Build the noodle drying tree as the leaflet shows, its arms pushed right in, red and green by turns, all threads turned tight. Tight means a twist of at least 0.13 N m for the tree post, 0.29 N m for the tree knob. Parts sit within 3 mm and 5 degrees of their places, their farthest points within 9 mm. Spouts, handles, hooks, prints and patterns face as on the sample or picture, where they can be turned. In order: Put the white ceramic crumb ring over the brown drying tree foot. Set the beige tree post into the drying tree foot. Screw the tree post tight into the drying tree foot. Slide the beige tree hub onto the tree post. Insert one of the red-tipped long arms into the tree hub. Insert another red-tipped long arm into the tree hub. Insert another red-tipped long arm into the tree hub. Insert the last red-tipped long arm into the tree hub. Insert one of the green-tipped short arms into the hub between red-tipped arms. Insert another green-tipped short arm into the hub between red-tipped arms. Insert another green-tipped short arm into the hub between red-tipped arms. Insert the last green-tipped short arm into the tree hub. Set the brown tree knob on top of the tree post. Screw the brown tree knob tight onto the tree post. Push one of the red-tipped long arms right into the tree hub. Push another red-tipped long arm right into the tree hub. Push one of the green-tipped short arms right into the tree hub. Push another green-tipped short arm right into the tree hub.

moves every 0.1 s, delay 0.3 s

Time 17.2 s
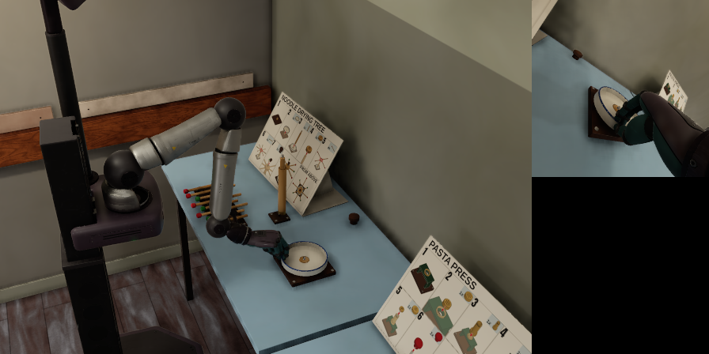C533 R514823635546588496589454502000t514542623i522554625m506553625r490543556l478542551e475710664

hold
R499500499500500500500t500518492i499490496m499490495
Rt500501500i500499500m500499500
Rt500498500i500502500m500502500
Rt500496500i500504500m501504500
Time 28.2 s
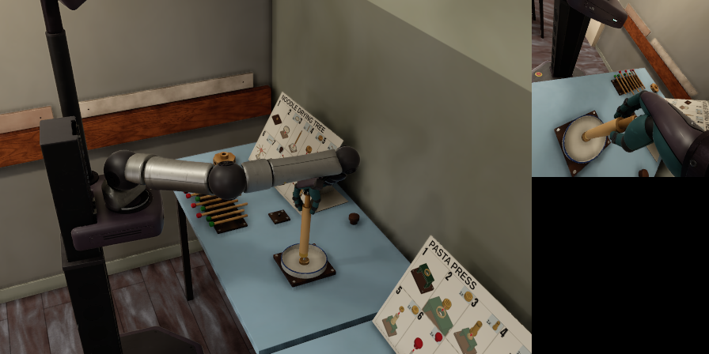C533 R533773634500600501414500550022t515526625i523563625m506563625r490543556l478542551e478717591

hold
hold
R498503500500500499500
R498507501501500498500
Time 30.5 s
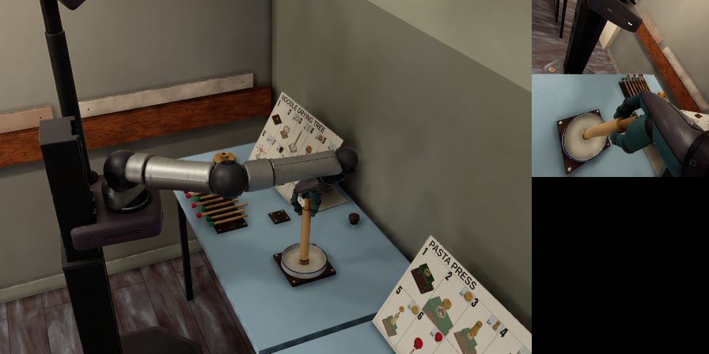C533 R533777634503600501411502545022t514526624i524563624m507562624r490543556l478542551e477718590

hold
R499509499
hold
hold
R500510499
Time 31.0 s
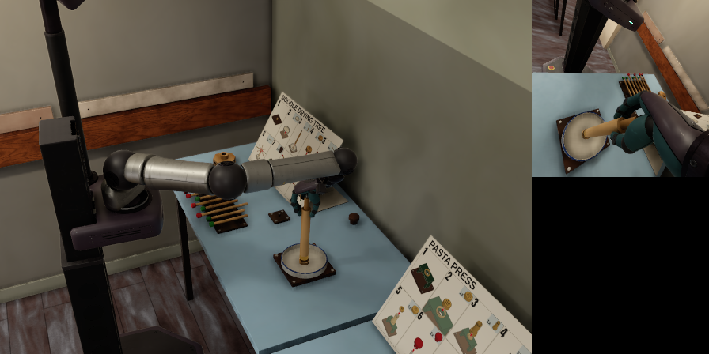C533 R533778634504600502411503545021t514526624i523562624m506563624r490543556l478542551e477718589

R501512499
hold
hold
hold
hold
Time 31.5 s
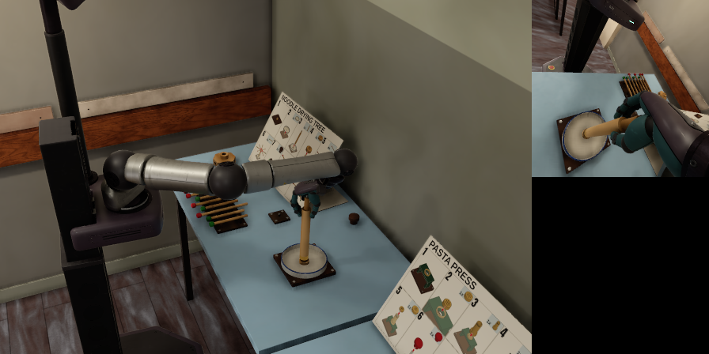C533 R533779634504600502411503545021t514526624i523563624m506563624r490543556l478542551e477718589

R498505499500500499500
R498503499e498504495
R498505499499500499500
R498508499499500499500
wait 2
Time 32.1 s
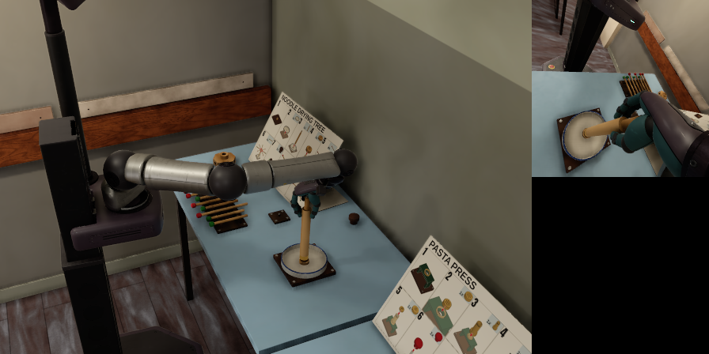C533 R533779634505600503411504545021t515526624i523563625m506563625r490543556l478542551e477718588

hold
hold
R500508500501523501500t502520495i499493498m500491497
R500508500503546501500t502521494i499492498m500490497
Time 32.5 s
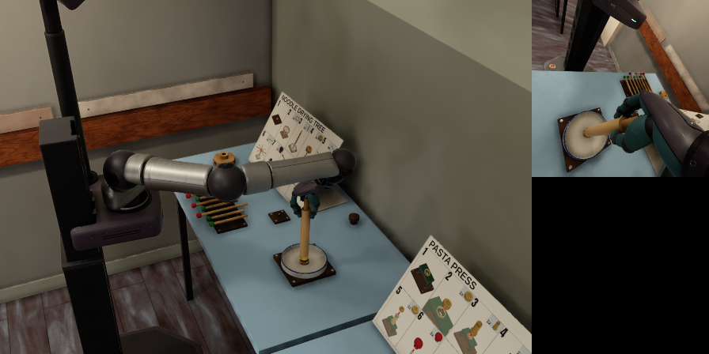C533 R532779634506600502411505545021t515526624i523563624m506563624r490543556l478542551e476719587

R499508498504564501500e466499447
R499507498504569502500e457496444
R499507498505570502500
R499505500505570501500
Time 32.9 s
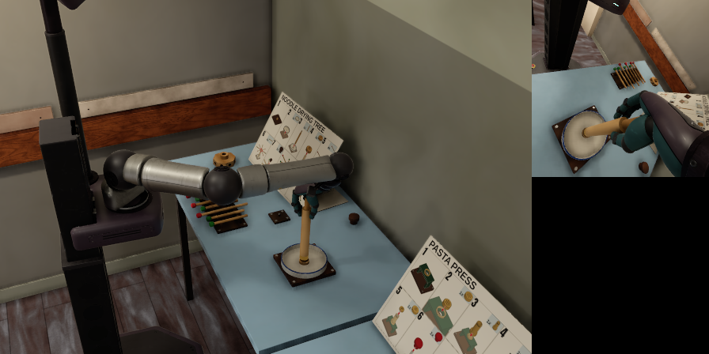C533 R533779634507600502436503577021t513527624i524562624m506563624r490543556l478542551e471718578

R499504499505570501500
R499504499505569501500
R498504499505566501500
R498505500504562501500
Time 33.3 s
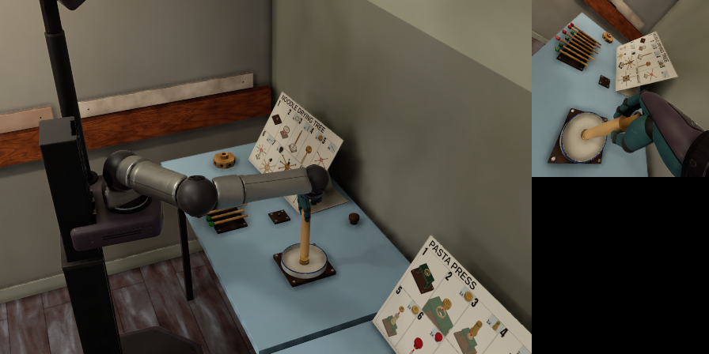C533 R533780634506600501512499599021t514528624i524563625m506564625r490543556l478542551e455710564

R498505500504554500500
R498505499503545500500
R498505499503537500500t502519495i498491497m500488495
R498505499502533501500
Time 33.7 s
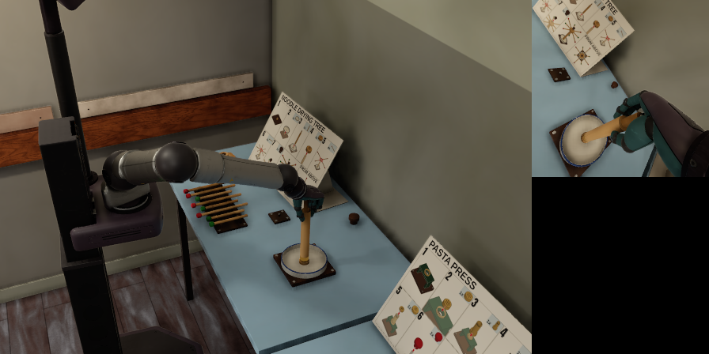C533 R533780634505600501575495566021t514528624i524563625m506564625r490543556l478542551e448683574

R498505499502532501500
R498504498502531501500
R498504498502530500500
R498504498501530500500
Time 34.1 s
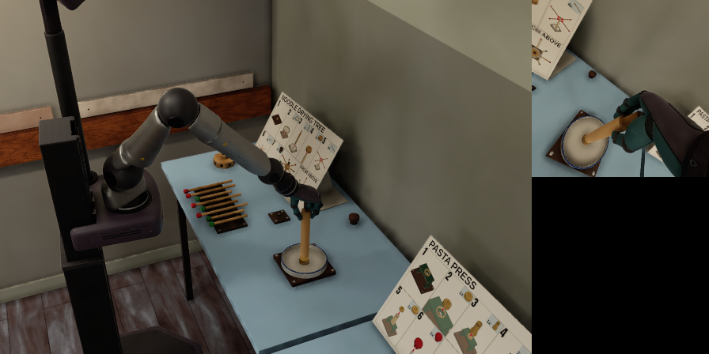C533 R533780634505600502594494534021t513528624i524563625m506564625r490543556l478542551e448668595

R498504498501530500500
R498504499501530501500
R498504498502532501500
R498504499502535501500
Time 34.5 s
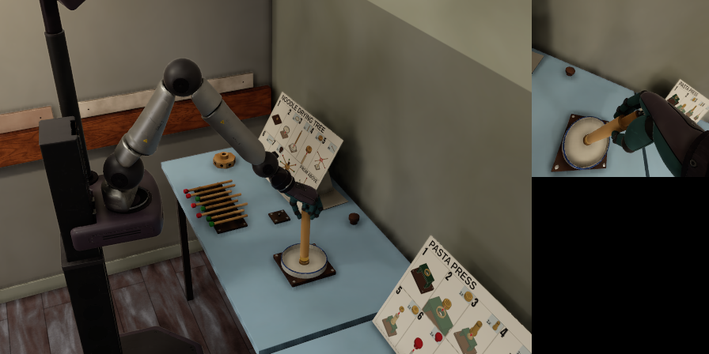C533 R533780634506600502600494500021t514528624i524564625m506564625r490543556l478542551e448661624

R498504499501537500500e491530585
R498504499501543501500e491541586
R498504498502553501500
R498503499503563501500
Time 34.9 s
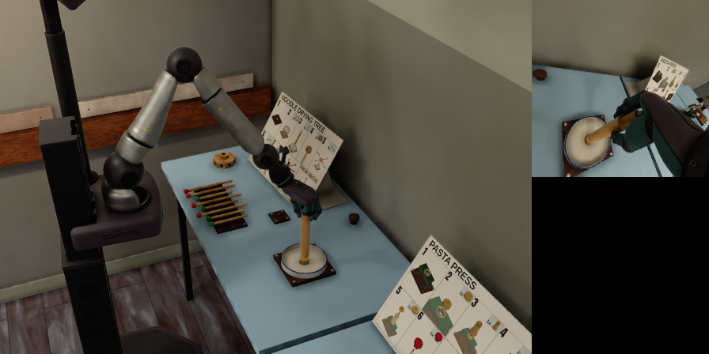C533 R533780634505600503593496463021t514528624i524564625m507564625r490543556l478542551e446664652

R498503500503568501500
R498503500503569501500
R498503500504570501500
R498503500504570501500
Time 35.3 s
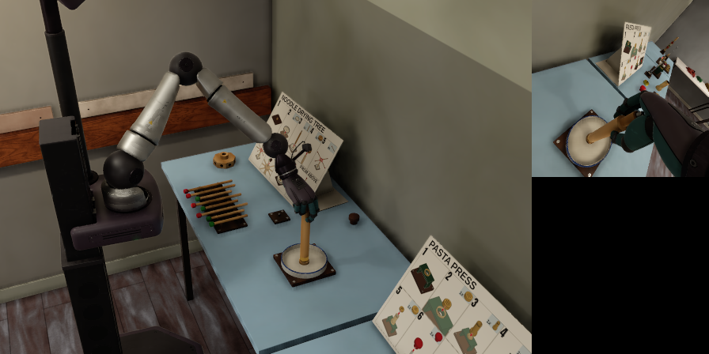C533 R533780634506600502545500411021t515527624i524563625m507563625r490543556l478542551e444684684

R498503500504570502500
R498503500504570502500
R498503500505570502500
R499503500505570502500
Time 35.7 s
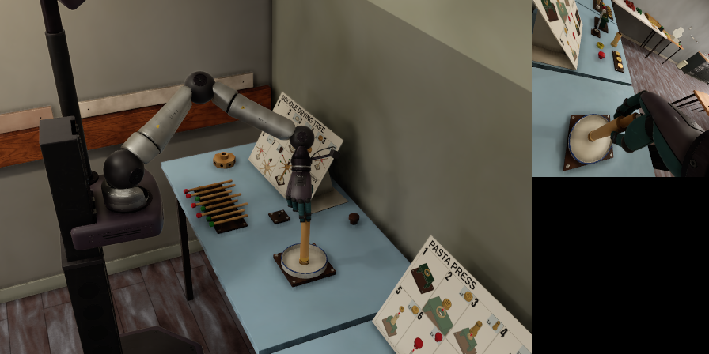C533 R533780633507600502466504406021t514527624i524563625m507563625r490543556l478542551e456701686

R499503500506569502500
R499503500505557502500
R499503500503535501500
hold
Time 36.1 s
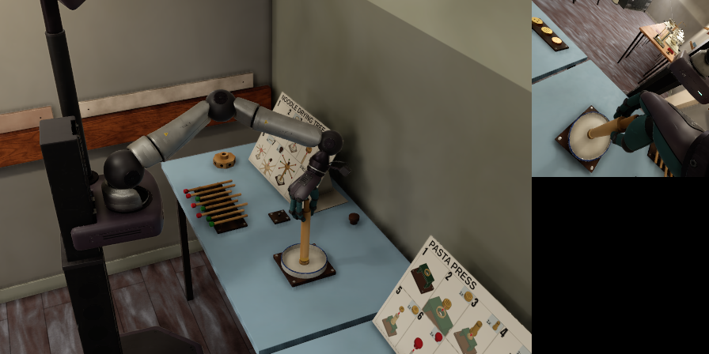C533 R533780633507600501412506452021t514527624i524562625m507563624r490543556l478542551e468707675

R499502501501505500500
hold
hold
R501497501499499503500t501516496i499494499m499492498
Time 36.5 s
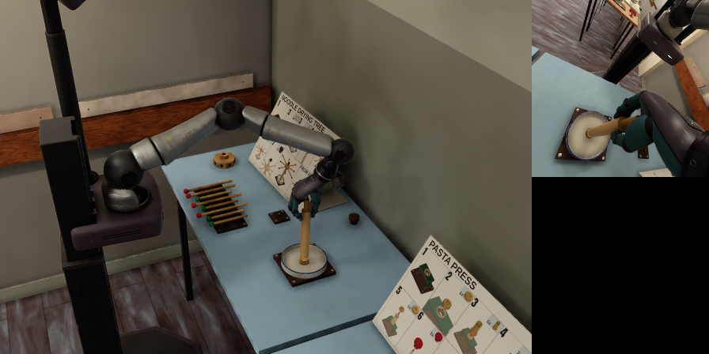C533 R533780634506600501401506491021t514527624i524562625m507563624r490543556l478542551e475709664

R502492501498497506500t500505499i500498499m500497499
R501492501498490505500t500499500i500501500m500501500
R500493500499479503500t500496500i500502499m501502499
R499495500500462500500t500494500i499503500m500503499e485498528
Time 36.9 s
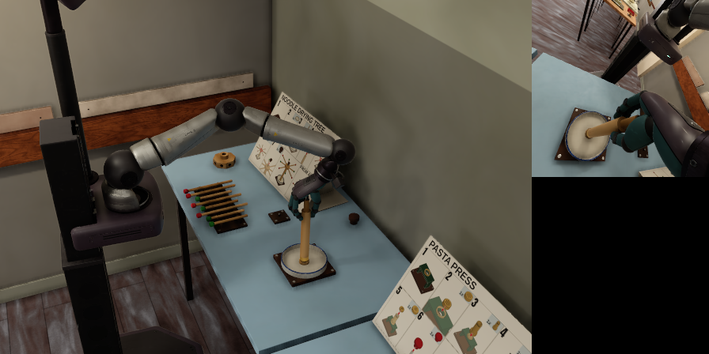C533 R533780634502600501400503491022t514527624i524563625m506564625r490543556l478542551e476710662

R499497500500446500500t500494500i499506500m500507499r500498504l500498503
R499499500500435500500t501497500i500506500m500508500r500499504l500499503
R499498500499431500500m500504500r500498507l501498506
R499499499499430500500t501501500i500502500m500501501l501499503
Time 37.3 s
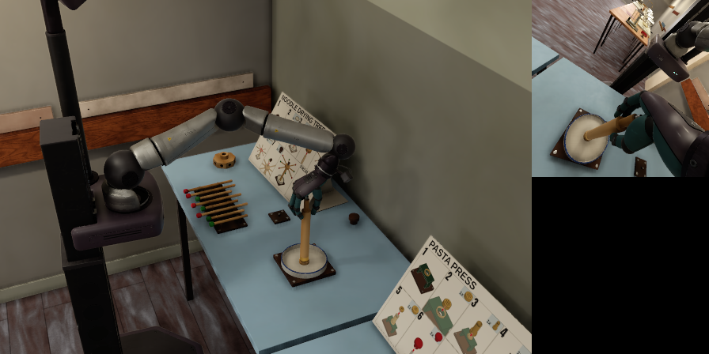C533 R533778634500600501407501463029t514523624i524567625m507567625r490543556l478542551e475710666

R499498499499430500500r500500504
R499499499499430500500r500500502l500500502e451462524
R499499499499430499500r500500502
R498500499499430499500
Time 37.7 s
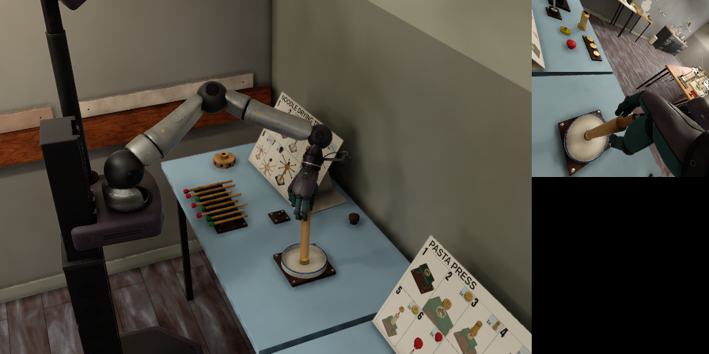C533 R533778634500600501471501404036t515521624i523572625m507573625r490541563l479540556e457700684

R498500499499430499500r500500502l500500502
R498501499499433499500
R498501499500437499500
R499499500500446499500l501499501
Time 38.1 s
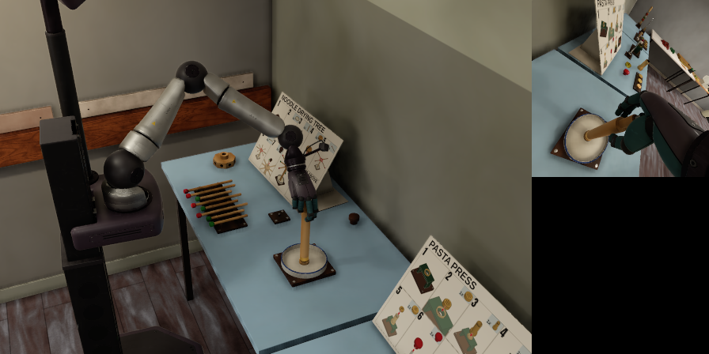C533 R533778634499600501550501414036t515522624i523572625m507573626r490541565l478540558e444683683

R500497500501456499500
R500497500501464499500e506474423
R500498500501468499500
R500498499501469499500
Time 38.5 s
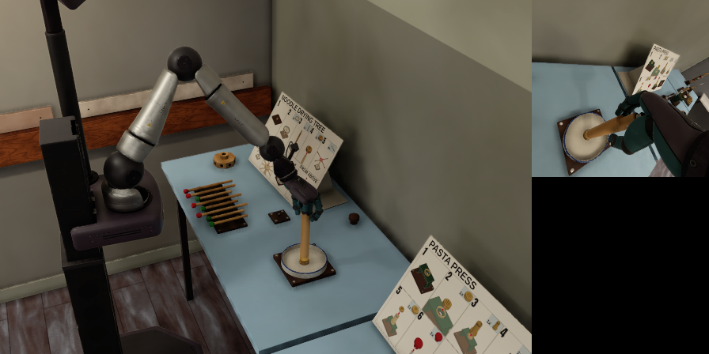C533 R533779634499600500591501458036t515522624i523572625m507573626r490541566l479539560e445668664

R500498499501470499500
R499497498501470499500e503501419
R500497499501469499500
R500497499501469499500e502512429
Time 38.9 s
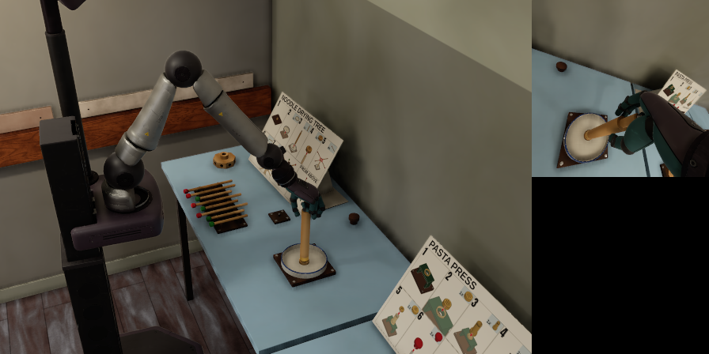C533 R533779634499600499600501500036t515522624i523572625m507573626r490541566l479539560e447660631

R500498500501463500500
R500498500501453500500e506531424
R500498500501443500500
R500498499502436500500
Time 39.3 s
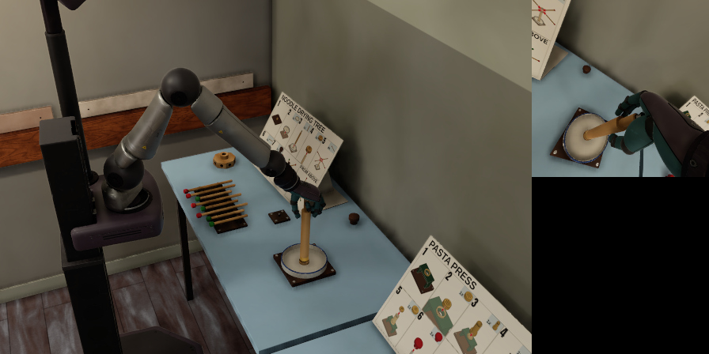C533 R533778634499600499593501537036t515522624i523572625m507573626r490541566l479539560e448664607

R500498498502432500500
R499499498502431500500
R499500498501430500500
R498501499500430501500
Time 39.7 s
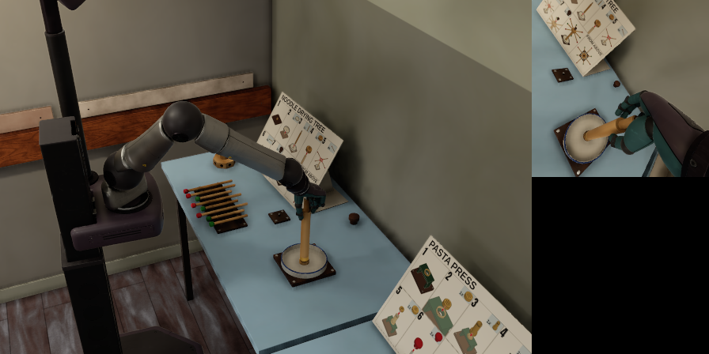C533 R533778634500600499547501588036t515522624i523572625m507573626r490541566l479539560e453679585

R498501500500430501500
R498501500499430501500
R498500500499430501500
R498500500499430501500
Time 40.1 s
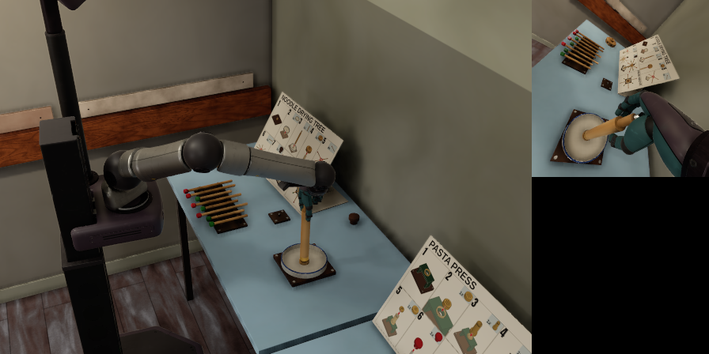C533 R533778634501600500477500597036t515522624i523572625m507573626r490541566l479539560e462692582

R498499501499439501500
R498499501499460502500
hold
hold
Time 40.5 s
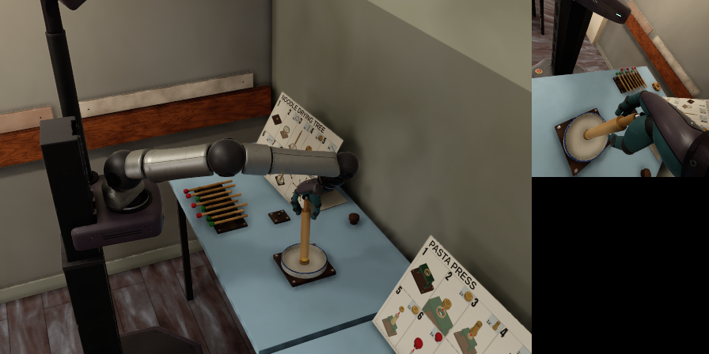C533 R533778633501600501413501550036t515522624i523572625m507573626r490541566l479539560e476704595

R499500500499499500500
R499500500
Rt500503500i500498500m500496500
Rt500505500i500496500m500494500
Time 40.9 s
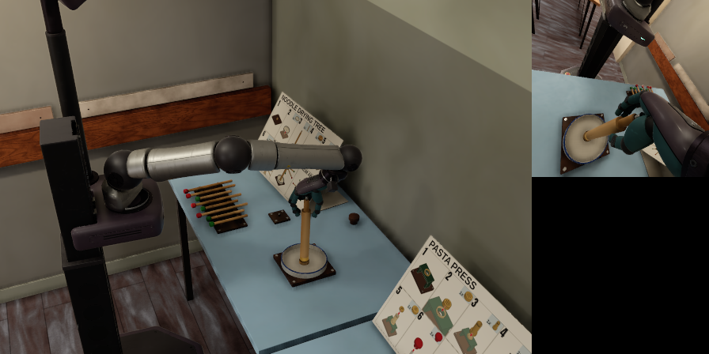C533 R533778634500600501404500526036t515522624i523572625m507573626r490541566l479539560e480707603

R498499500500501500500
Rt500504500i500496500m500494500
R499500500500502499500t500504500i500496500m500494500
R499500500500507499500t500499500m500494500
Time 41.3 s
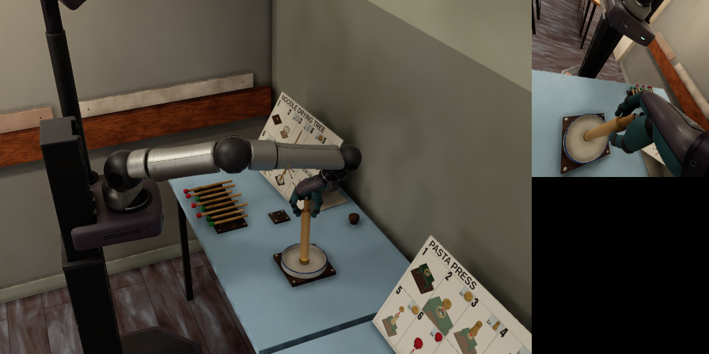C533 R533778634500600500404500527028t515525624i523569625m507568626r490541566l479539560e480707603

R499499500500514500500i500496500m500500499
R499500500500531500500t500503499i501500500m500497498
R499500500500548500500t501512497i500497499m499493497r500500498l500501498
R499499499500562500500t502519495i499493498m499490496r500500497l500500497
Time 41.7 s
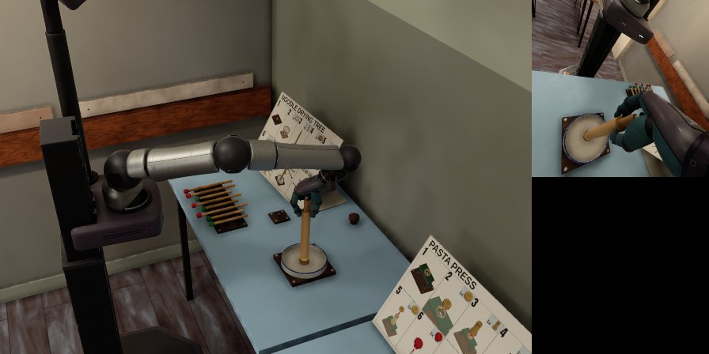C533 R533778634500600500406500533025t515525625i523565625m507565626r490541566l479539560e479706602

R499499499501568500500t502522494i498490497m499488496l501500497
R499499500501571500500r500500497l501500497
R498498500501571499500r500500497
R498498500501571499500l500500498
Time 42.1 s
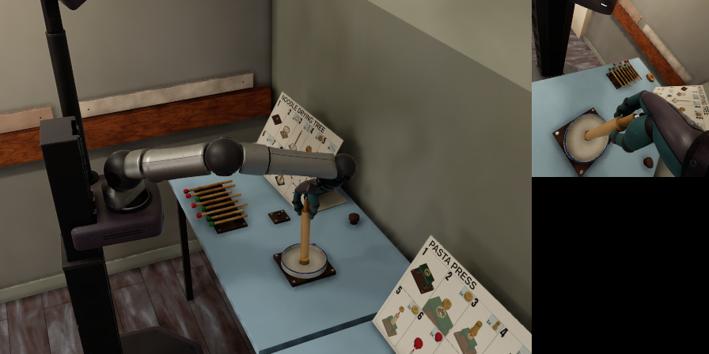C533 R533778634500600499443501582021t515528624i524565625m506564625r490541564l479539557e471700590

R498499500501571499500r500500497l500500498
R498499500501571500500
R498499501500570500500r500500497l500501498
R498499501500564499500
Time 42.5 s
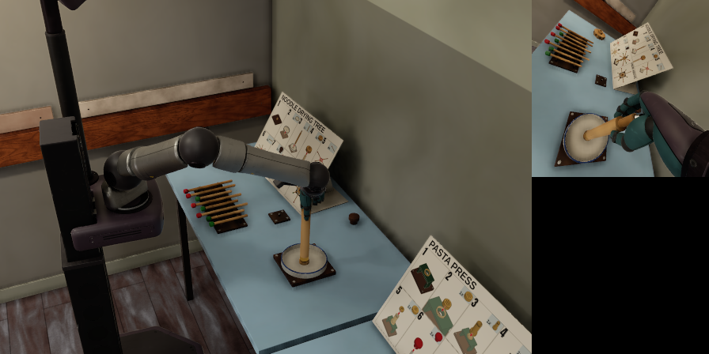C533 R533778634500600499523501597021t515528624i524565625m506563625r491540561l479539555e457684582

R498499501500556499500
R498499500500549499500r499501498l500501498
R499499500500543499500
R499499501499537499500
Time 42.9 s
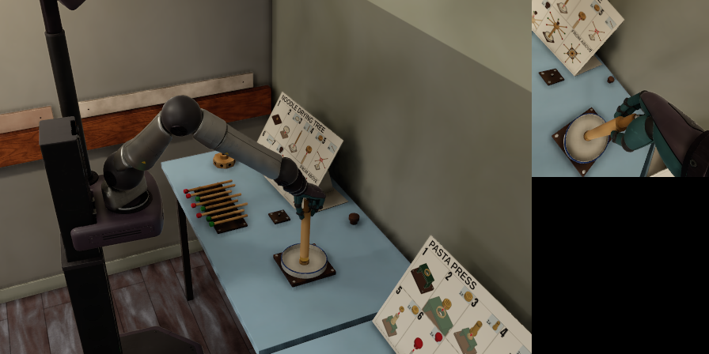C533 R533778634499600500584501554021t515528624i523564625m506563625r491540558l479540553e449668597

R499499501499533499500e496490580
R499499501499531500500r500502499l500501500
R499499500500531500500
R499499500499532500500e493511586
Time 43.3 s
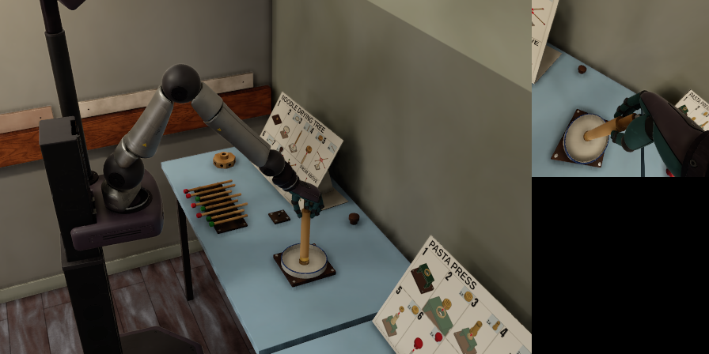C533 R533778634500600500599500515021t515528624i523564625m506563625r490541557l478541551e448661616

R499499500499534500500
R499499501499534500500e491524582
R499499500499538500500
R499499500499548500500e492548584
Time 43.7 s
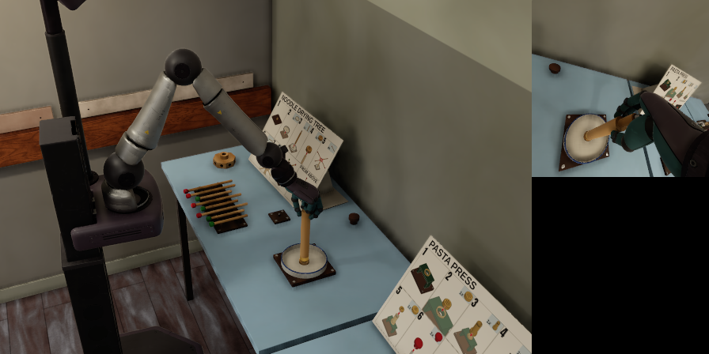C533 R533778634499600501596501473021t515528624i523565625m506563625r490543556l478542551e446663650

R499498501499559500500e497560580
R500498501498566499500
R500498501498569499500
R500498500499570500500
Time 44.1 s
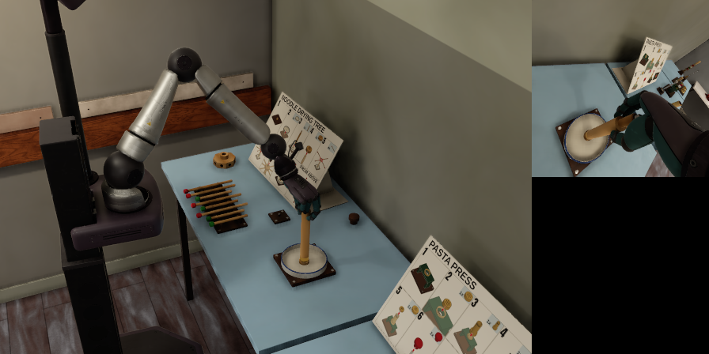C533 R533778634499600501570502428021t515528624i524565625m506563625r490543556l478542551e443677677

R500498500500570500500
R500498500500571500500
R499498500500570501500
R499498500500570501500
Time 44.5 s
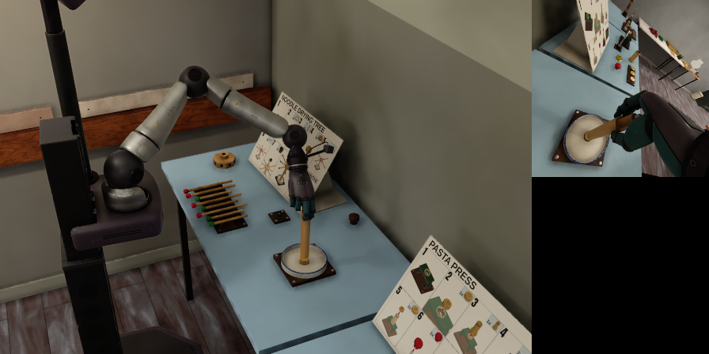C533 R533778634501600501506500400021t514528624i523565625m506564626r490543556l478542551e448693688

R499498500500565501500
R499498499500545501500
R499498499501523501500
hold
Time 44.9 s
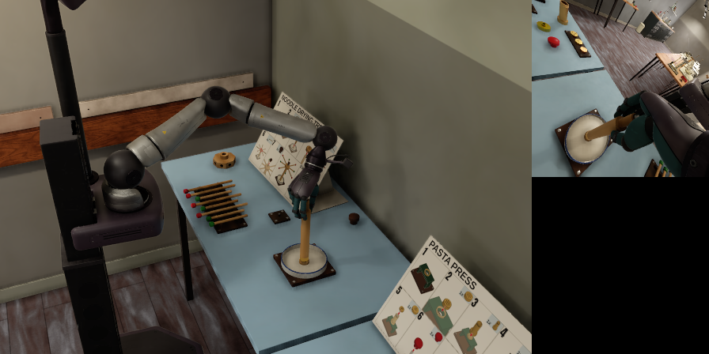C533 R533778634501600500431500428021t514528624i523565625m506564626r490543556l478542551e464706680

hold
Rt501517495i499493498m500490496
R499498500500500500500t500514496i499494498m500491496
hold
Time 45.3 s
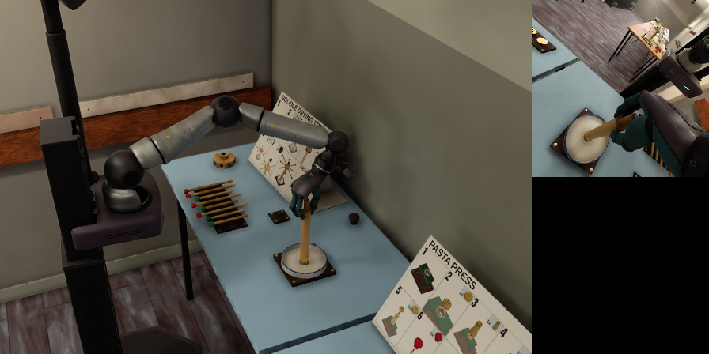C533 R533778634500600500413500451021t515528624i523565625m506564626r490543556l478542551e472710671

Rt500510498i499496499m500494498
Rt500503500i500499500m500498500
R499499499500497500500t500499500i500501500m500501500
R499499499500489500500t500497500i500503500m500503500
R499500499500477500500t500495499i500505499m500506499
R499500499500460500500t500494499i500507500m500509499r500499502l500500503
R499500500500445500500t500496500i500504500m500506499r500498506l501498505
